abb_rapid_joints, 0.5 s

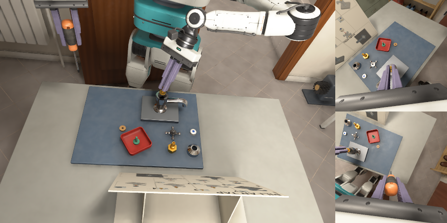R joints 107 39 -84 91 104 -105 -154, 475 -194 310, 0 0 -100, 49 -87 0, 32. L joints 102 44 -108 137 -119 68 -103, 406 100 154, 43 -19 -88, -40 -92 0, 7. Torso joints 382. Base. Camera 1007 203 811, -60 -7 -79, -28 95 12
T_ROB_R: MoveAbsJ [107.0,38.6,-84.4,91.0,104.0,-105.4,-154.2], vmax, fine, tool0;
T_ROB_R: g_MoveTo 32.3;
T_ROB_L: MoveAbsJ [102.0,43.7,-108.1,136.6,-119.0,68.2,-103.4], vmax, fine, tool0;
T_ROB_L: g_MoveTo 6.7;
Set_torso [382.1];
Set_base [0.0,0.0,0.0];

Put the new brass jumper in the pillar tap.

T_ROB_R: g_MoveTo 0.4;
T_ROB_L: MoveAbsJ [99.3,43.4,-109.6,136.1,-123.1,67.5,-102.5], vmax, fine, tool0;
T_ROB_L: g_MoveTo 0.0;
